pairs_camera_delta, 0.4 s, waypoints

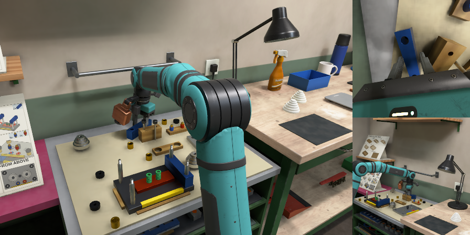R -158 37 1147, -13 86 50, 84 36 -40, 43. Camera 601, 4 -89 -45

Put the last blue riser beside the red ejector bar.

position x=+0 y=+1 z=+1 grip=-40
